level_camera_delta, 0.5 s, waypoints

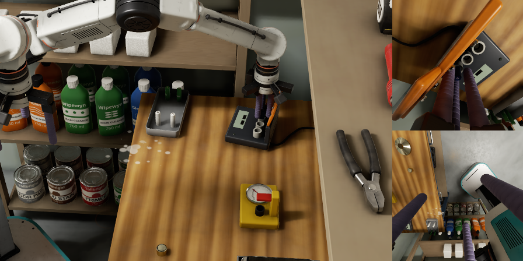R -360 948 1050, 0 100 0, -75 0 -66, 116. L 207 1233 1462, 0 100 0, -81 0 -58, 21. Camera 1302, 1 67 75, 100 -1 0

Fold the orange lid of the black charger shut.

R500500501 L500425500500521500500
